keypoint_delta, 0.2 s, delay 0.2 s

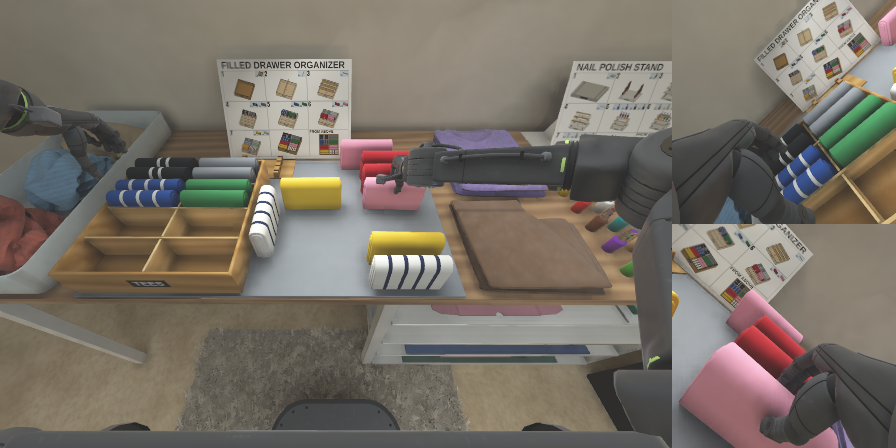R 158 447 510, 0 98 21, 2 -21 98, 33, tips 13 14 105, 18 60 105, 3 60 106, -11 59 102, -23 55 92. L -420 286 389, 0 100 0, 0 0 -100, 63, tips 13 -1 104, 17 -77 105, 3 -77 105, -11 -77 102, -22 -76 91. Base. Head 0 50. Camera 547, 0 77 64, 100 0 0

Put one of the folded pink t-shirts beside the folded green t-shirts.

R499424500501497516500503487t501515498i499493499m500495499r500497499l500500500 L500500500t500500500m500500500r500500500l499497499 B500500500
